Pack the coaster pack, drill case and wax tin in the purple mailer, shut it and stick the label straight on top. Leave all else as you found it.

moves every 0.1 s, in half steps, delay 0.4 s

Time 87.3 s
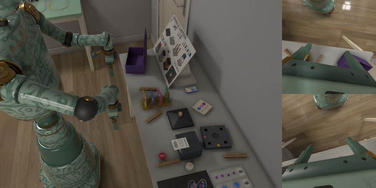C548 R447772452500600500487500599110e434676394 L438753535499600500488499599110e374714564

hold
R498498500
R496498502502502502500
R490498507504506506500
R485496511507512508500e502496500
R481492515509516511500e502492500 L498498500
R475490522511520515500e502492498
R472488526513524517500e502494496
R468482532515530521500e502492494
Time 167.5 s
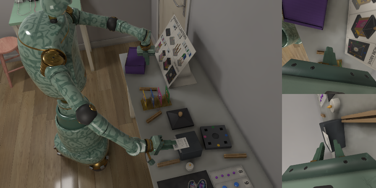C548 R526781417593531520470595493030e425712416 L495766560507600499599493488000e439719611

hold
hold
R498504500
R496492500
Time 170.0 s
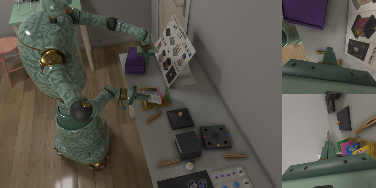C548 R493754481594532506468595499000e426703415 L494766560507600499599493488000e439720611

R481506601500506500500e543564599
R480512599500506500500e529570602
R482520599500506500500e517568605
R486524599500506500500e507562608
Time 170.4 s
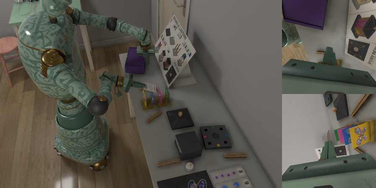C548 R489753500594533502467594500000e437711428 L494766560507600499599493488000e439720611

R486528597500506500500e499554606
R488530597500506500500e493546607
R488530597500506500500e489536605
R488532597500504500500e483526605
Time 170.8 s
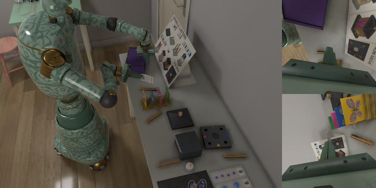C548 R485757523594533498467594501000e444726450 L494766560507600499599493488000e439719611

R488532595500504500500e481516601
R490528587500504500500e478508596
R492520565e482502569
R494512538500500500500e489498541
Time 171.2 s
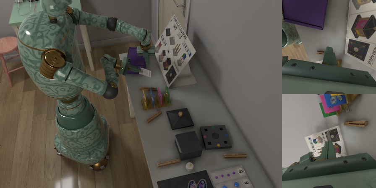C548 R482764544594534493466594503000e442736474 L494766560507600499599493488000e439720611

R499506516
R500502506
R500500502
hold
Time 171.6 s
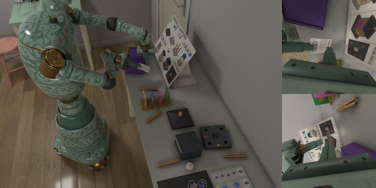C548 R481769561594534490466594503000e438739494 L494766560507600499599493488000e439719611

hold
hold
hold
hold
R500498498
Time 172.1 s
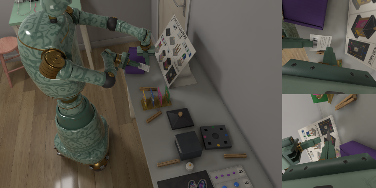C548 R480770562594534490466594503000e437739497 L494766560507600499599493488000e439719611

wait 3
B499502500
B497509500
B495520500
B492529500
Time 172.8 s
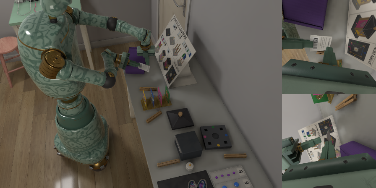C548 R481770562594534490466594503000e437739497 L494766560507600499599493488000e439719611

B490537500
R496498502500502500500 B489542500
B488544499
B488544500
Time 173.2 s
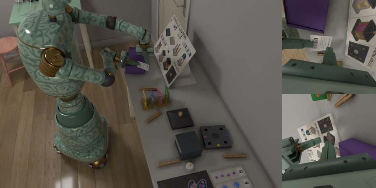C548 R479770567594534490466594504000e436739501 L492766565507600499599493488000e437719615

R500500498 B488542500
B490538500
B492531500
B494522500
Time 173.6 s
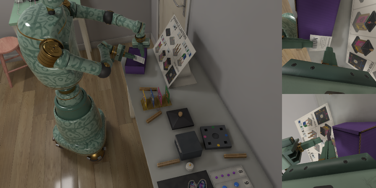C548 R472770586593534489466594504000e429739518 L486766584507600499599493488000e431719632

B497511500
hold
hold
hold
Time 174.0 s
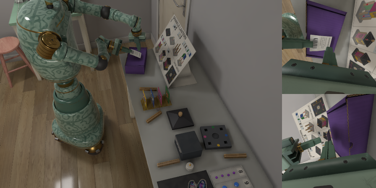C548 R466770601593534489466594504000e423739534 L480766599507600499599493488000e425719648

hold
hold
hold
hold
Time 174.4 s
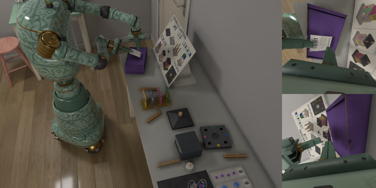C548 R466770602593534489466594504000e422739537 L480766600507600499599493488000e424719651

R504510500 L502514500
R508522501 L506532502
R508530501500498500500 L510546501
R504532500 L510554501
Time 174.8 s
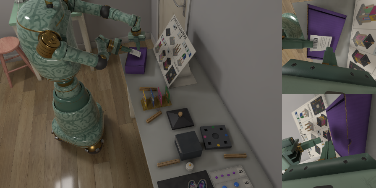C548 R466770602593534489466594504000e422739537 L480766600507600499599493488000e424719651

R498528500 L508548501
R494522500 L504536500
R496512500 L502528500500498500500
L500524500
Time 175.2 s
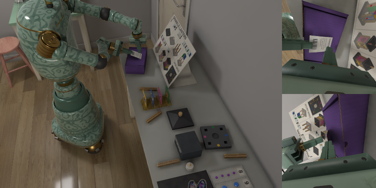C548 R468776602594534490466594503000e422739538 L482776601507600499599493488000e423724648

L498512500
R500500500500500500510
R500500500500500500508
L498508500
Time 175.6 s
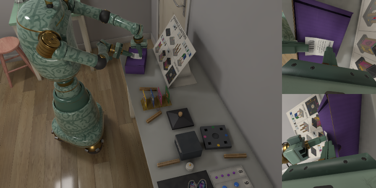C548 R467779602594534490466594503000e421740539 L482782601506600499599493489000e422726646

L498508500500500500500
R496500500
R486496501
R472490502 L498506500
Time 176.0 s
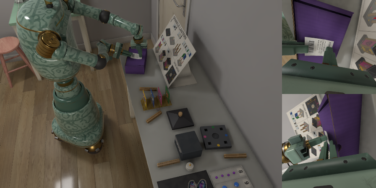C548 R467779602594534490467594503006e421740539 L482782601507600499599493489000e422726646

R461482491e493514484 L498496500
R458474473 L494486500
R466468442 L484484501
R475466417 L476494502
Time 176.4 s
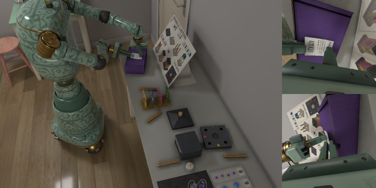C548 R465778603594534490466594503007e420741538 L482782601507600499599493489000e422726646

R482466409 L482512501
R484468413500502498534e497510418 L492522503
R488476435 L498516502
R493484458 L498506500
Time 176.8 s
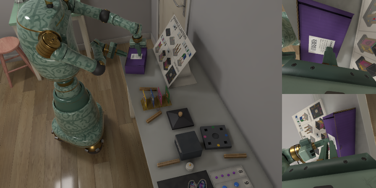C548 R457773594593534490466594503007e419745531 L480780601507600499599493489000e422726648

R499492480 L498496500
L494484500
L484484503
L478494503
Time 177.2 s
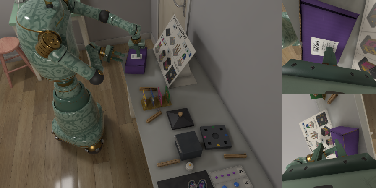C548 R453767578594534491466594504041e418748513 L479782601507600499599493489000e421728650

L482512501
L492522501
L498516500
L500506500
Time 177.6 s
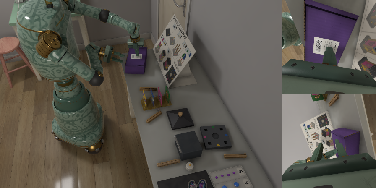C548 R453766576594534490466594504041e417748511 L476780601507600499599493489000e421727652

L498496500
L496484500
L486484501
L476494502
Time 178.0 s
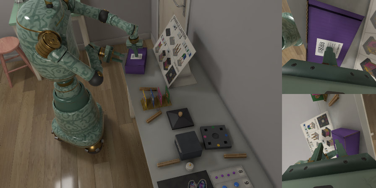C548 R453766576594534490467594504041e417748511 L475782602507600499599493489000e419729653

L482512501
L494522500
L498516500
L498506500
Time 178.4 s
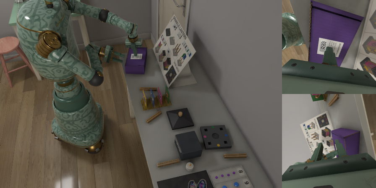C548 R453766576594534490467594504041e417748511 L472780602507600499599493489000e419729655

L496496500
L494484500
L484484501
L476494502
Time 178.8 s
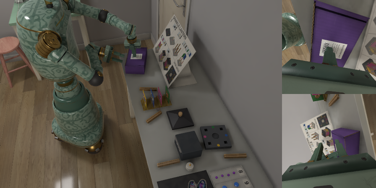C548 R453766576594534490467594504041e417748511 L471782602507600499599493489000e418730655

L480512503
L492522501
L498518500
L500506500
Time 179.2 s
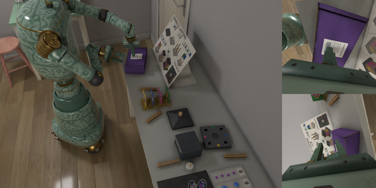C548 R453766576594534490467594504041e417748511 L468780602507600499599493489000e418729658

L500496500
L498482500
L498454500
L498432500
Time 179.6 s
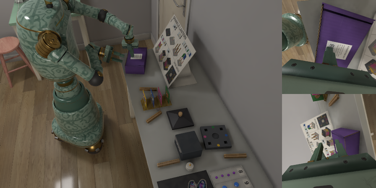C548 R453766576594534490467594504041e417748511 L467783602507600499599493489000e417731658

L500422500
L500426498500500500540
L500446498
L498468500
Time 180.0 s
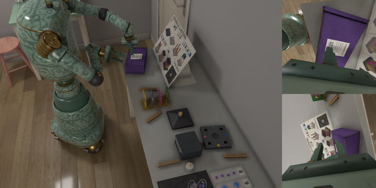C548 R453766576594534490467594504041e417748511 L467776602507600499599493489000e418728659

L500484500
L500494500
hold
hold
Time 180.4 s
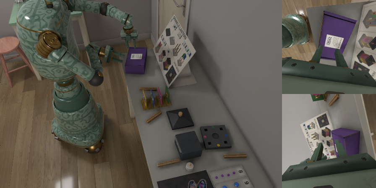C548 R453766576594534490467594504041e417748511 L467763602507600499599493489040e421719661

hold
hold
hold
hold
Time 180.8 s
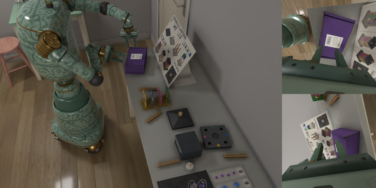C548 R453766576594534490466594504041e417748511 L467761602507600499599493489040e422718661

hold
hold
hold
hold
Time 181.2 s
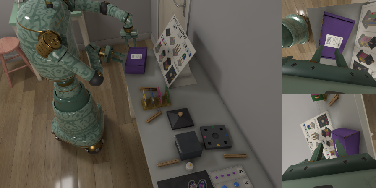C548 R453766576594534490466594504041e417748511 L467761602507600499599493489040e422718661

hold
hold
hold
hold
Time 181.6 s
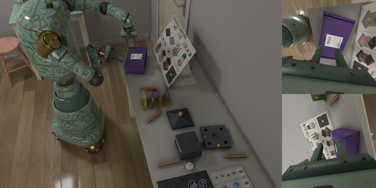C548 R453766576594534490466594504041e417748511 L467761602507600499599493489040e422718661

done
